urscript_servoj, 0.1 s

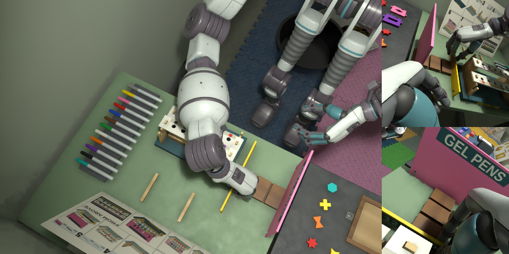R joints 49 16 -37 86 60 -87 -58, 653 9 48, 1 -8 -100, -11 99 -8, 2, tips 22 44 153, 30 67 155, 5 67 154. L joints -15 16 -1 138 42 -60 49, 376 75 112, 1 -85 -52, -93 -20 30, 40, tips 21 -28 153, 30 -88 155, 6 -88 154. Torso joints 526. Camera 927 46 1147, -30 -22 -93, -57 82 -1
servoj([0.8620, 0.2823, -0.6533, 1.5002, 1.0507, -1.5112, -1.0166]) # right
rq_move(251) # right
set_thumb([0.022, 0.044, 0.153]) # right
set_index([0.030, 0.067, 0.155]) # right
set_middle([0.005, 0.067, 0.154]) # right
servoj([-0.2578, 0.2726, -0.0221, 2.4066, 0.7363, -1.0490, 0.8530]) # left
rq_move(169) # left
set_thumb([0.021, -0.028, 0.153]) # left
set_index([0.030, -0.088, 0.155]) # left
set_middle([0.006, -0.088, 0.154]) # left
set_torso([0.526])

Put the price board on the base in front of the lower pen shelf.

servoj([0.8711, 0.2853, -0.6500, 1.5208, 1.0559, -1.5295, -0.9971]) # right
rq_move(255) # right
set_thumb([0.023, 0.054, 0.150]) # right
set_index([0.029, 0.060, 0.152]) # right
set_middle([0.006, 0.063, 0.152]) # right
set_thumb([0.021, -0.027, 0.153]) # left
